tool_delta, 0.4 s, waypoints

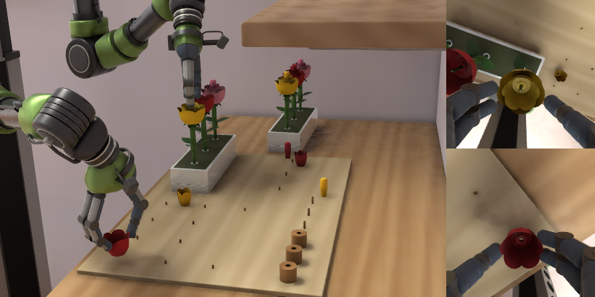R -201 486 991, 0 100 0, -76 0 -65, 38, tips 0 -28 145, 12 26 146, -12 27 147. L -81 328 1332, 0 100 2, -1 2 -100, 51, tips 0 35 145, 12 -33 146, -12 -34 147. Base. Camera 546, -1 32 95, 100 4 0

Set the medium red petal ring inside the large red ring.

R456431412501500478485t500503499i500498500m500497499 L562426476500499475501t500501500i500499500m500499500 B500500500
